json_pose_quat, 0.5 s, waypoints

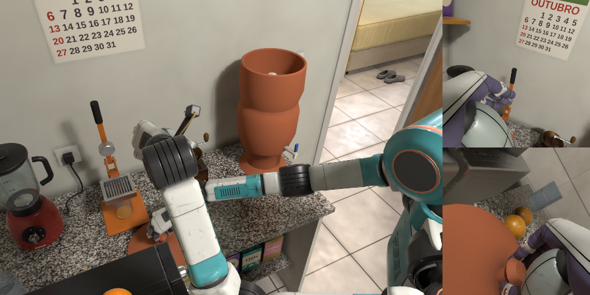R 727 -47 859, 29 -4 -96, 56 82 14, 21, tips 16 30 121, 21 67 123, 4 64 122, -12 60 119, -27 62 108. L 603 26 1381, -2 -79 -61, -99 10 -9, 93, tips 15 10 122, 21 -103 119, 4 -105 123, -13 -106 119, -28 -101 98. Camera 300 534 1820, 26 -73 -63, -94 -34 0
{"right": {"position": [0.727, -0.047, 0.859], "rotation": [0.146, 0.302, 0.942, 0.027], "gripper": 0.021, "thumb": [0.016, 0.030, 0.121], "index": [0.021, 0.067, 0.123], "middle": [0.004, 0.064, 0.122], "ring": [-0.012, 0.060, 0.119], "little": [-0.027, 0.062, 0.108]}, "left": {"position": [0.603, 0.026, 1.381], "rotation": [0.300, 0.587, -0.678, 0.325], "gripper": 0.093, "thumb": [0.015, 0.010, 0.122], "index": [0.021, -0.103, 0.119], "middle": [0.004, -0.105, 0.123], "ring": [-0.013, -0.106, 0.119], "little": [-0.028, -0.101, 0.098]}}

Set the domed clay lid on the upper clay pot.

{"right": {"position": [0.727, -0.074, 0.956], "rotation": [0.148, 0.362, 0.920, 0.021], "gripper": 0.007, "thumb": [0.018, 0.048, 0.115], "index": [0.020, 0.053, 0.120], "middle": [0.004, 0.061, 0.121], "little": [-0.027, 0.063, 0.108]}, "left": {"position": [0.602, 0.026, 1.381], "rotation": [0.299, 0.587, -0.678, 0.325]}}
